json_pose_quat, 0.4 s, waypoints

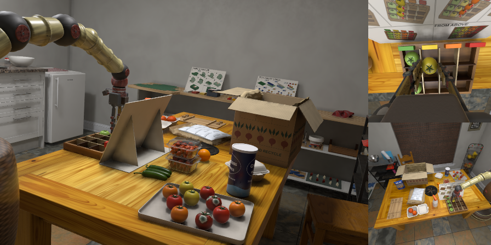R 801 263 882, 0 -1 -100, -96 -27 0, 46. Base. Camera -201 -967 1302, 76 62 -22, 65 -76 11
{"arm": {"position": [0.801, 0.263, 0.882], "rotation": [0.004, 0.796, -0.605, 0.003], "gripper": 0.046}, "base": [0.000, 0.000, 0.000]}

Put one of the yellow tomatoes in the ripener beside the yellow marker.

{"arm": {"position": [0.802, 0.247, 0.863], "rotation": [0.005, 0.796, -0.605, 0.002], "gripper": 0.043}, "base": [0.000, -0.001, 0.000]}
